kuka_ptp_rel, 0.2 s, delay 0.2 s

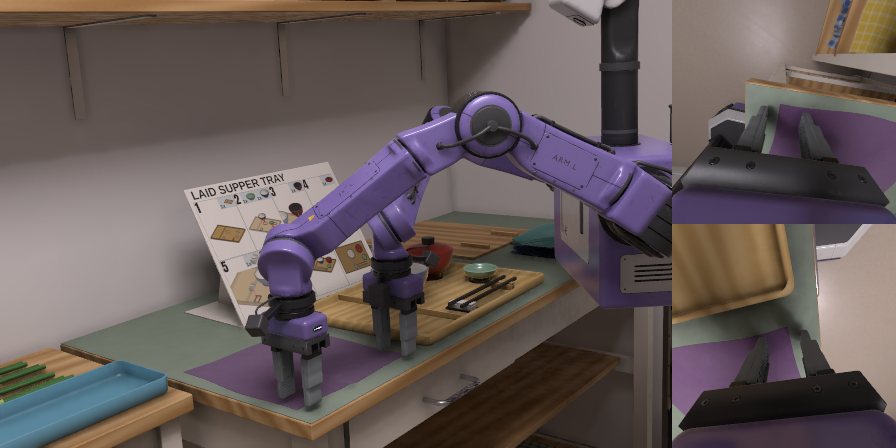R joints 113 -8 62 77 -36 -80 45, 457 110 822, 0 0 -100, -76 64 0, 44. L joints 127 3 -5 72 20 -64 -118, 607 292 822, 0 0 -100, 77 -64 0, 44. Torso joints 631. Base. Camera 479 1436 1304, 5 -98 -20, -100 -4 -7

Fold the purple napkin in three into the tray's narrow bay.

R: PTP_REL {A1 -0.26, A2 -0.34, A3 -0.14, A4 -0.60, A5 0.09, A6 -0.17, A7 -0.07}
R: GRIP(36.8)
L: PTP_REL {A1 -0.50, A2 0.01, A3 -0.08, A4 -0.57, A5 0.25, A6 -0.28, A7 -0.06}
L: GRIP(36.3)
